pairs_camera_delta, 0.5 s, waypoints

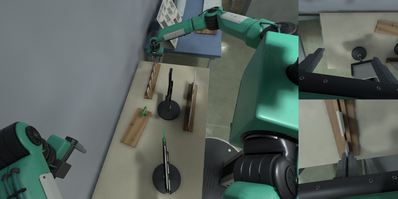R 50 -288 1281, 8 53 84, -97 -14 18, 3. L -220 194 467, 8 53 84, 40 -79 46, 110. Base. Camera 996, -8 -53 -84

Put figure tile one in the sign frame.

R: position x=+5 y=-10 z=-28 rotation rx=+0.0 ry=-0.1 rz=+0.0 grip=-3 | L: position x=+0 y=+0 z=+0 | base forward=+0 left=+0 turn_left=+0.0
